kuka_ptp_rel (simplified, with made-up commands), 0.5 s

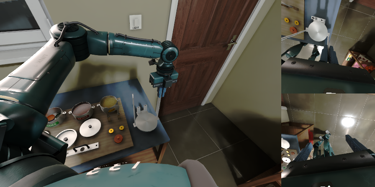R joints 137 92 -107 127 -71 114 -112, 281 -381 380, 0 1 -100, -48 -88 -1, 110. L joints 100 25 -106 86 100 -79 102, 505 96 243, 0 0 -100, 68 -74 0, 6. Torso joints 480. Base. Head 23 43. Camera 106 32 614, 67 29 -68, 39 -92 0

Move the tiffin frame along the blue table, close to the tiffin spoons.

R: PTP_REL {A1 -0.14, A2 0.25, A3 -0.16, A4 0.17, A5 -0.29, A6 -0.18, A7 -0.14}
L: PTP_REL {A1 -3.98, A2 -0.43, A3 -1.03, A4 -0.41, A5 -3.28, A6 3.02, A7 0.60}
L: GRIP(0.0)
SET_torso({t1 1.9})
